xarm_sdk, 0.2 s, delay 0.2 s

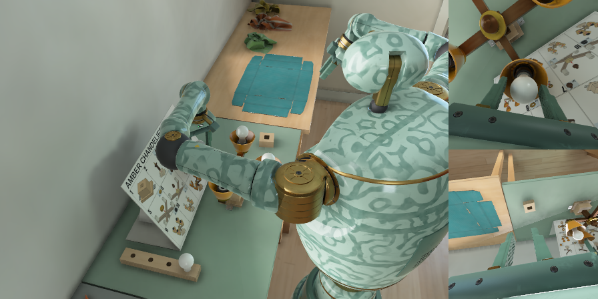R 478 -367 326, 35 33 -88, -68 73 0, 31. L 555 150 207, 0 0 -100, 17 98 0, 58. Base. Camera -279 684 1047, 60 -46 -66, -63 -78 -3
right.set_servo_cartesian([478.4, -366.9, 326.4, -179.8, 28.7, -136.8])
right.set_gripper_position(239)
left.set_servo_cartesian([555.4, 150.0, 206.7, 179.9, 0.0, 170.1])
left.set_gripper_position(450)
base.move(0.0, 0.0, 0.0)

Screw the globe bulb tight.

right.set_servo_cartesian([478.2, -366.6, 326.5, -179.8, 28.7, -136.8])
left.set_servo_cartesian([554.7, 150.3, 206.8, 179.9, 0.0, 181.1])
left.set_gripper_position(40)
